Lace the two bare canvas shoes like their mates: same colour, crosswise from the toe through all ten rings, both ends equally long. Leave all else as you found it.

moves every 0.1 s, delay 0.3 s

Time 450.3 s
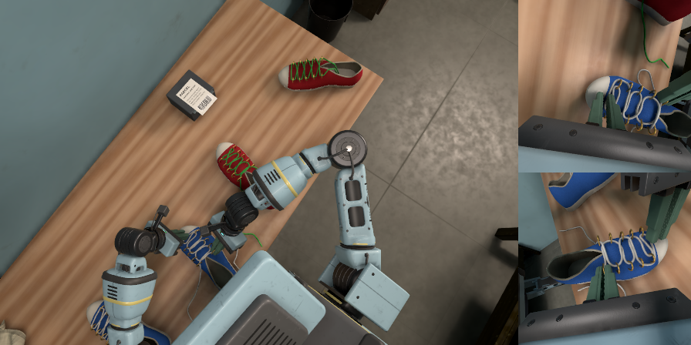C579 R471774242461576448437519575003e558719307 L446779254541591509576471442008e423741172

L502504501
L502504501
R500500500500500500500 L500500500
hold
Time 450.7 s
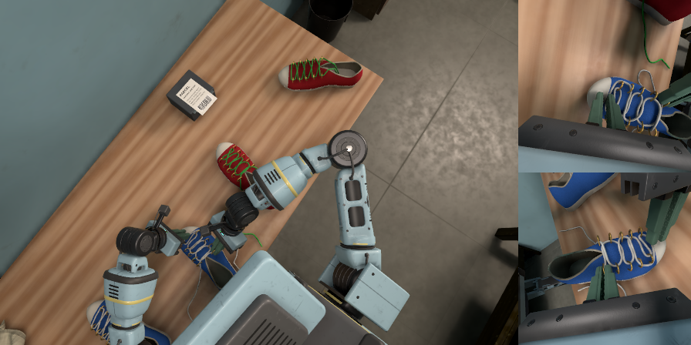C579 R471774242461576448437520575003e558720307 L447780254541591509576471442008e423741172

hold
hold
hold
hold
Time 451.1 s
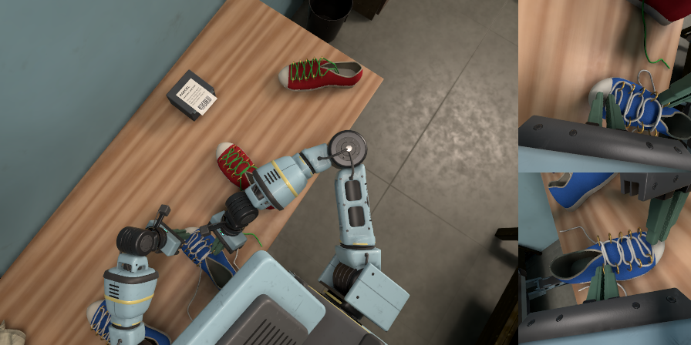C579 R471774242462576447438521575003e558720307 L447780254541591509576471442008e423741173

L499501500
L498501501
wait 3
R500500500501500501510 L499498500
R500500500501500501509 L498496499
R500498501 L498496499
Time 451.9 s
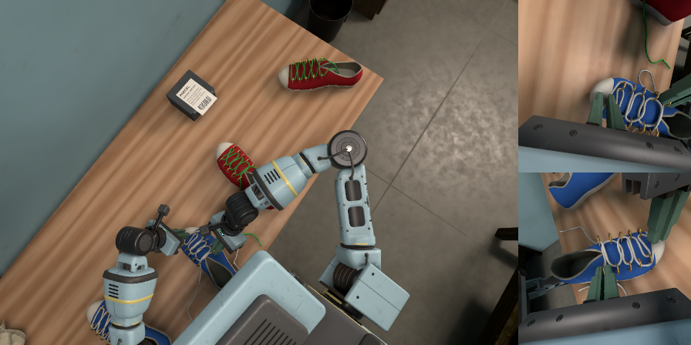C579 R471774242462576447438521575003e558720307 L447780254541591509576471442008e424741173

R501497502 L499497500
hold
L500499500
hold
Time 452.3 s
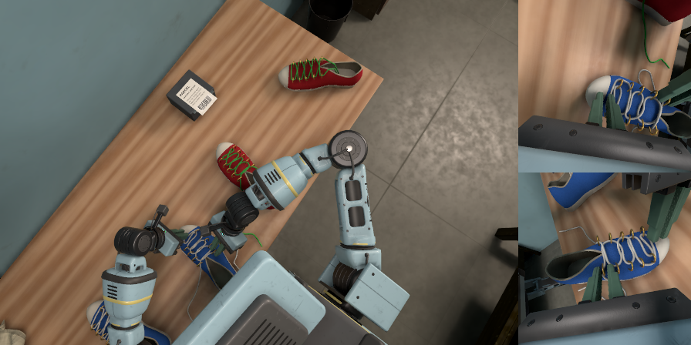C579 R471774242461576448437520575012e558719307 L446779254541591509576471442008e423741172

hold
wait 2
L501501500498501499500
L502501500496503499500
L502501501495505499500
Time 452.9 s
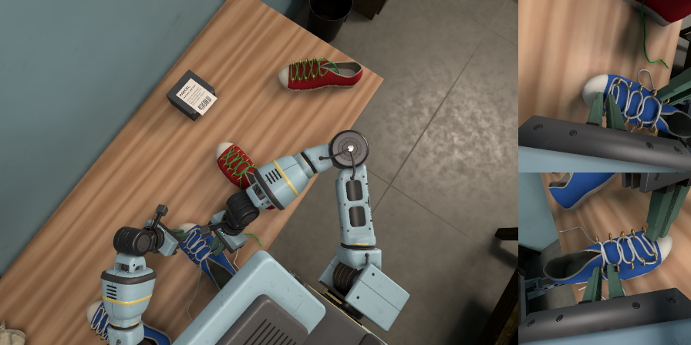C579 R472773242461576448437520575012e559719307 L446779254541591509576471442008e423740173

L502501501495506499500
L502502500496504499500
L502503500498502500500
L501503501499502502500
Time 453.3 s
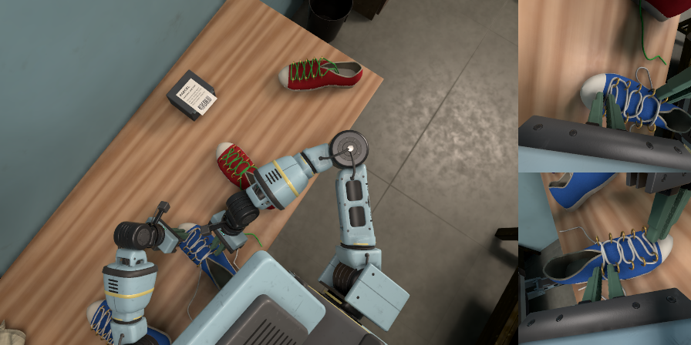C579 R472773242461576448437520575012e559719307 L446779254543590501572466440008e426740176

L499502503499502504500
L498503504499503506500
L498504504499504507500
L498503503499503506500
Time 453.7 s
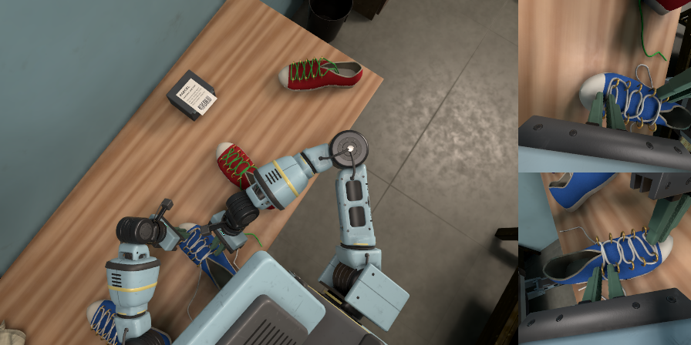C579 R472773242461576448437520575012e559719307 L447780255541591496570465438008e429739179

L498503503500502505500
hold
hold
L500502500500500500500
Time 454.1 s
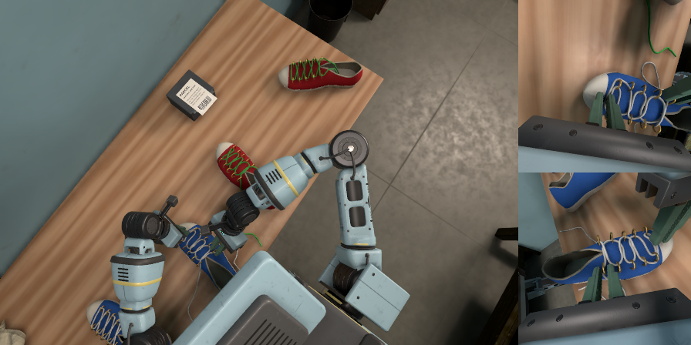C579 R472773242461576448437520575012e559719307 L446781256533594493570470435008e432737183

hold
R500500501500500500497
R500499501
R499498501
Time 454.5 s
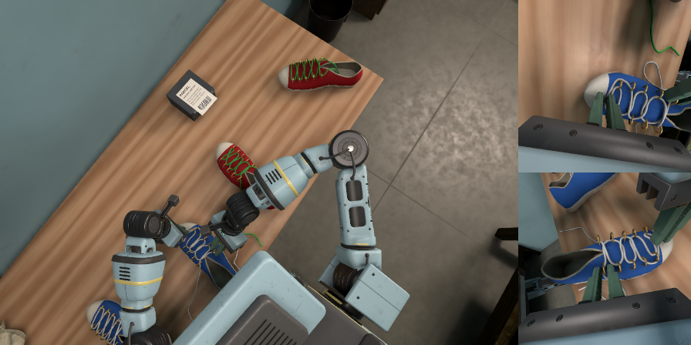C579 R472773242461576448437520575012e559719307 L446781256532595493570471435008e432736183

R499498501500500500497
hold
hold
hold
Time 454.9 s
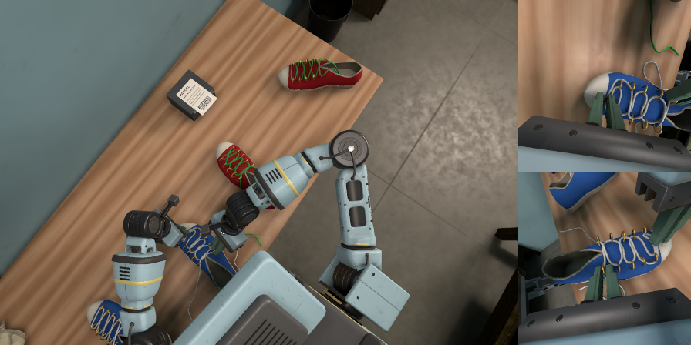C579 R472773242461576448437520575003e559719307 L446781256532595493570472435008e432736183

L499503501
L498503502500500500492
L498503502
hold
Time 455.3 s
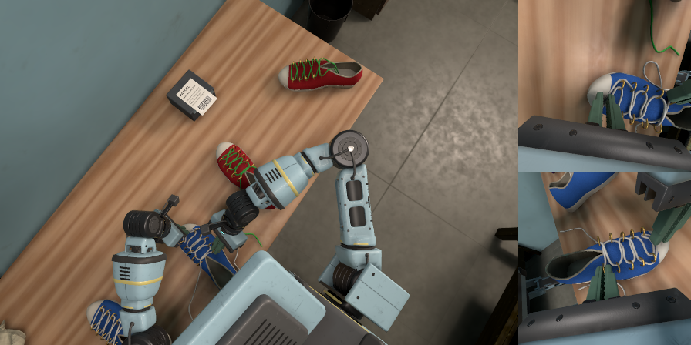C579 R472773242461576448438520575003e559719307 L446781256532595493570472435008e432736183

hold
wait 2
R500499500500500501509 L499500501
L498497501501500500510
R500500500 L498496501
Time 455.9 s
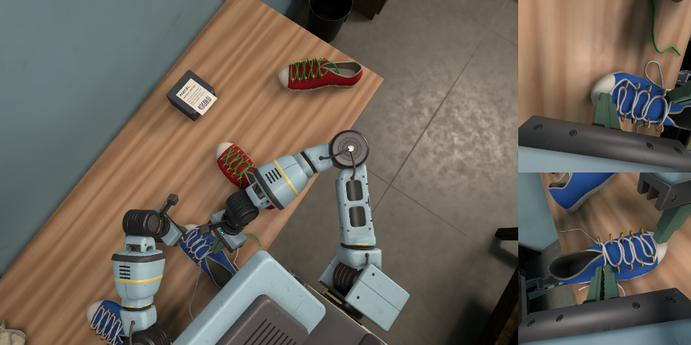C579 R472773242461576448438520576003e559719307 L445781257532595492570471435000e433736184

L498497501
hold
hold
hold
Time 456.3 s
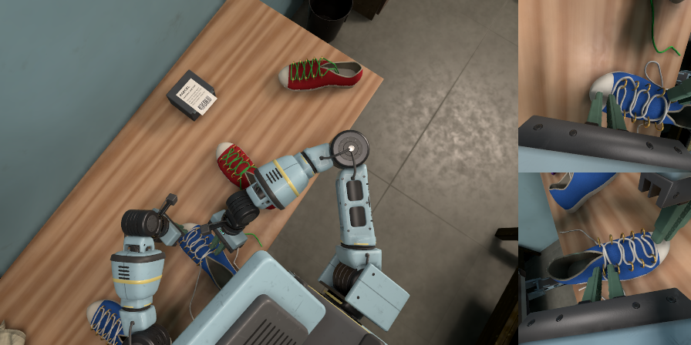C579 R472773242460576448438520576012e559719307 L445780257531595493570472434010e433736184

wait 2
L500499499500498499500
L501499498501497497500
L501499497502495495500
L502499496502494495500
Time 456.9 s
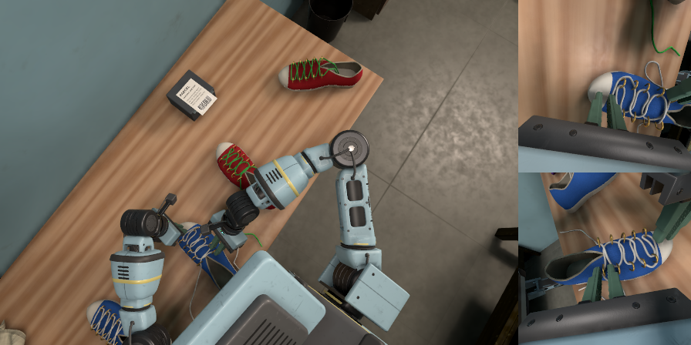C579 R471773242461576448438519576012e559719307 L445780257532595493570472435010e433735184

L502500496502494496500
L502500497502496496500
L502502499
L502504500
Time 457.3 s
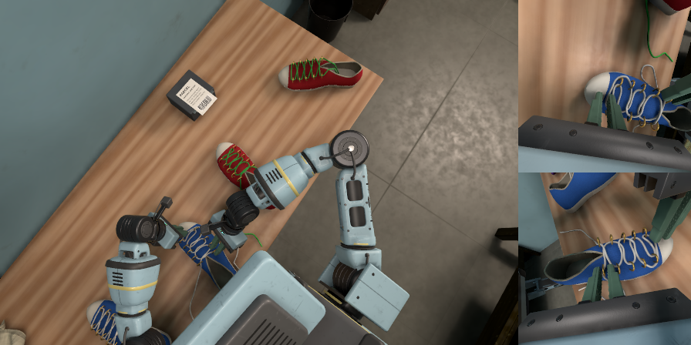C579 R471773242461576448438520576012e559719307 L445779256538593498573469439010e430738181

L501504501500501501500
L500502501500502503500
L500502501500503505500
L499502502500504505500
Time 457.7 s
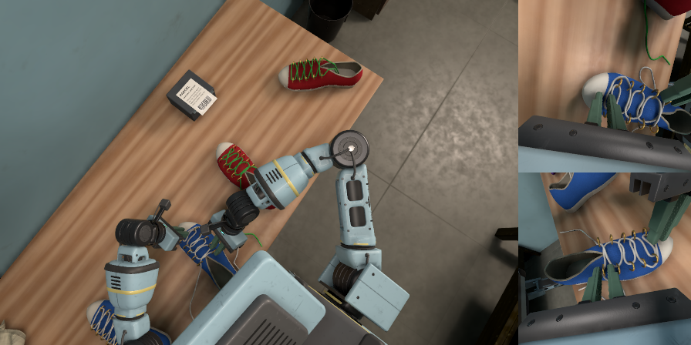C579 R471773242461576448438520576012e559719307 L446780255540591501574468441010e428740178

L499503502500504504500
L499503501500502503500
L499503500500501502500
hold
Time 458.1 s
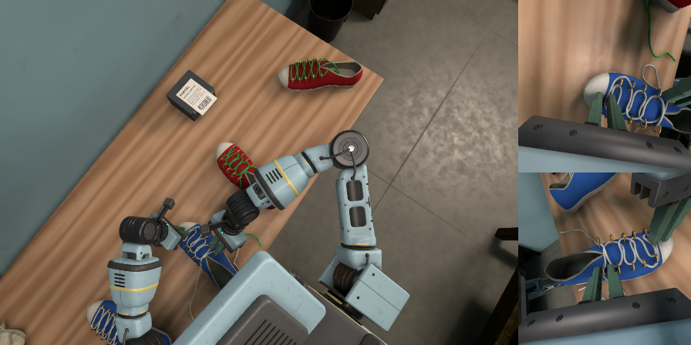C579 R472773242461576448438519576012e559719307 L446780256535594499572472437010e429738179

hold
L500503500502499499500
L500503500504499497500e493502493
L499503501505498496500
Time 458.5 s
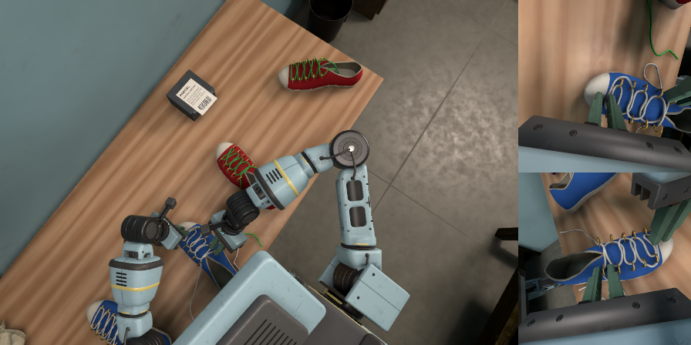C579 R472773242461576448438519576012e559719307 L446780256533594498572473436010e429738180

L500504501506498495500
L500504500505498496500
L500503500503499497500
L500504500502500499490
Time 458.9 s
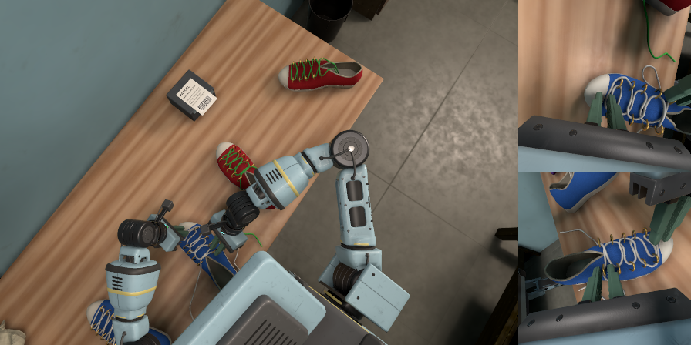C579 R472773242460576448438519576012e559719307 L446780256538592505572474436010e427739177

L500504500501500500500
hold
hold
hold
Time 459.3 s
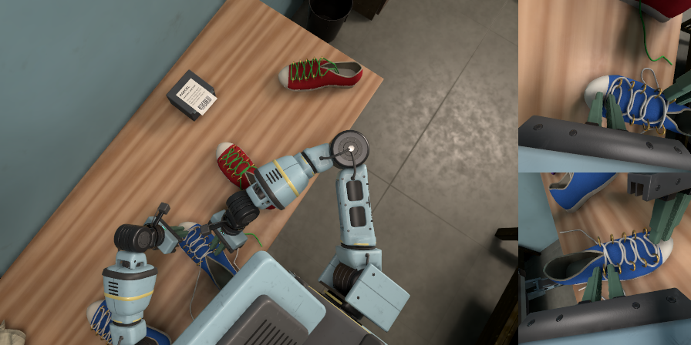C579 R472773242461576448438520576012e559719307 L446780256541591509572474436009e425741175

hold
R503494504
R506489508500500499520
R504491510497504497500
R499497510493508494500
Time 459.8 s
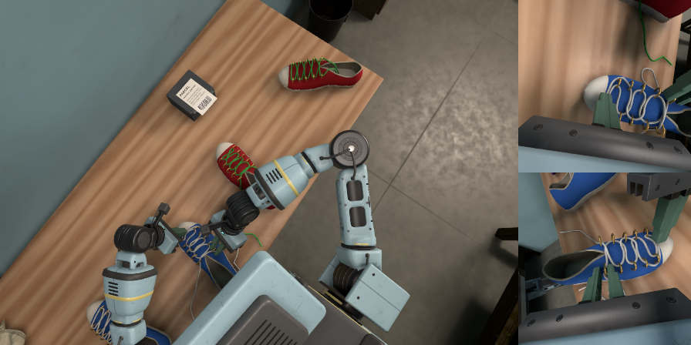C579 R472772242461576448438520576012e559719307 L446780256541591509572474436000e425741174

R496501508491510492500
R495503507490512492500
R495503507489512492500
R495503507489512492500e501501500
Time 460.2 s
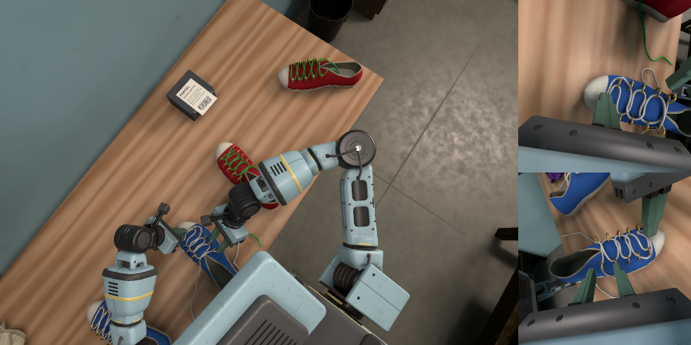C579 R473769246461575446445529579032e563719307 L446780256541591509572474436000e425741174

R494503508490512491500
R494503507490512491500
R494504507490512492500
R495504507490512492500
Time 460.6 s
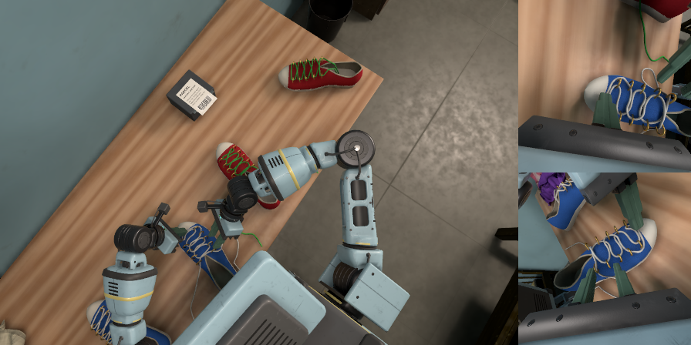C579 R471771249460571442465547581032e563721307 L446780256541591509572474436000e425741174

R495503508490512491500
R495503507490512491500
R494504507490512492500
R494504507490512492500
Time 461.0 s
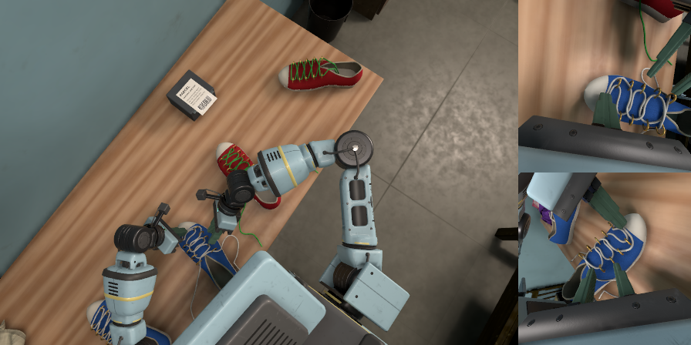C579 R468772252458567439487563577032e563723307 L446780256541591509572474436000e425741174

R495503508490512491500e500499501
R495503507489512491500
R494503507490512492500
R494504507490512492500
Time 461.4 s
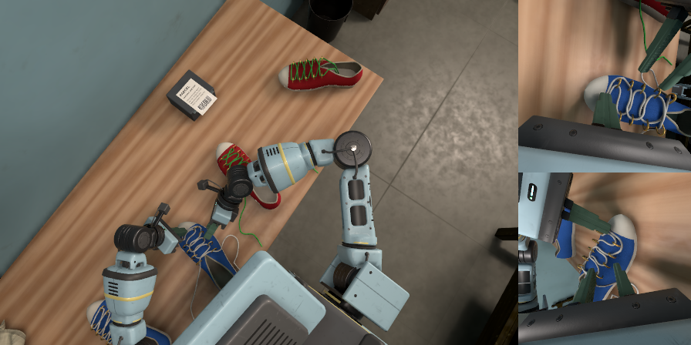C579 R466773255455563437510574566032e563724308 L446780256541591509572474436000e425741174

R494503507490513492500
R495504507490513492500
R495504507490512492500
R495503507490511492500
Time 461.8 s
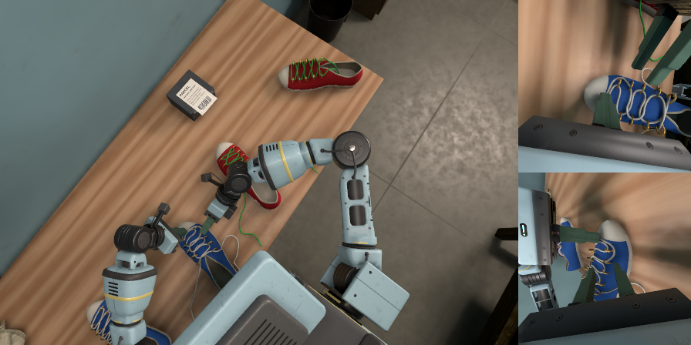C579 R463775258451559436532581550032e563725308 L446780256541591509572474436000e425741174

R495503506491510493500
R495504504492508494500
R493506498495505498500
R491508493496503501500
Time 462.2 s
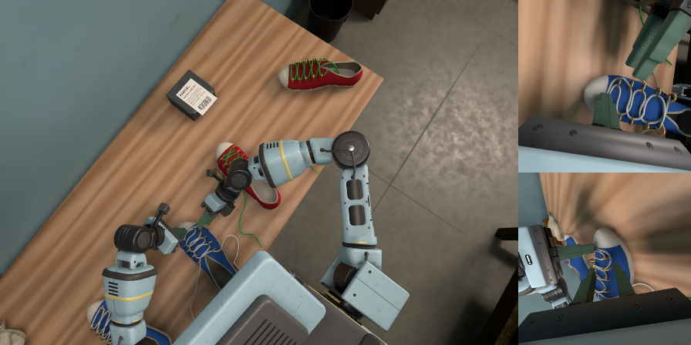C579 R461776261446556437549582530032e563726308 L446780256541591509572474436000e425741174

R492508492497502501500e493513500
R493506494499501502500e496512500
R496503496
hold
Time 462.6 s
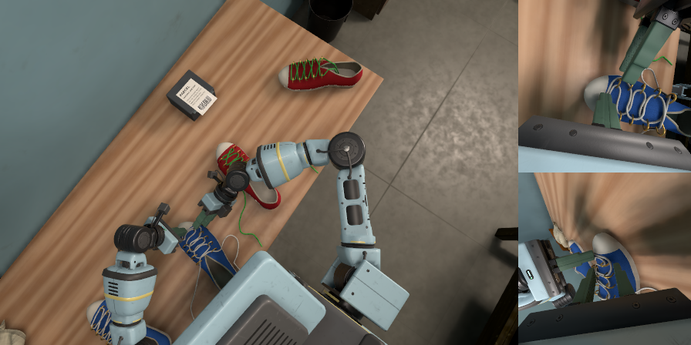C579 R458779260443552436553582520032e561728308 L446780256541591509572474436000e425741174

hold
R500500501499500500500
hold
hold
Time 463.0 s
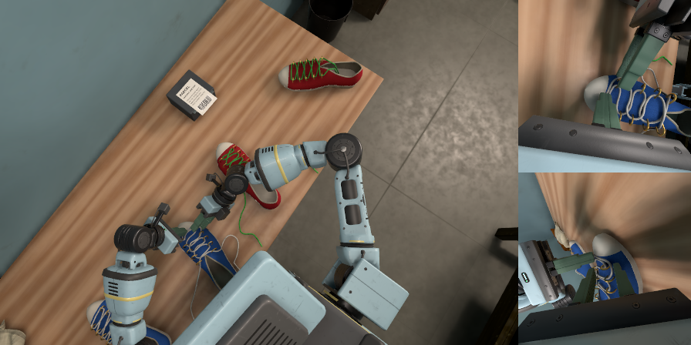C579 R456780259442551437552583519032e560731308 L446780256541591509572474436000e425741174

R498500499
R496499498501501500500
R497497500
R499496501
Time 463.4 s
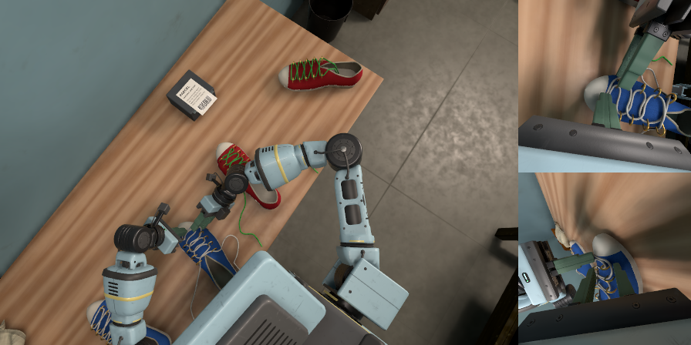C579 R456780259442551436552583519032e560732308 L446780256541591509572474436000e425741174

R500495502
R500494501
R499495501
R499495501
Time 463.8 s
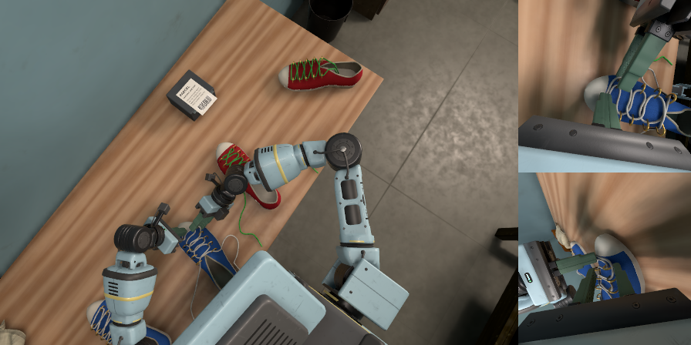C579 R456779259441551437553583519032e560731308 L446780256541591509572474436000e425741174

hold
hold
hold
hold
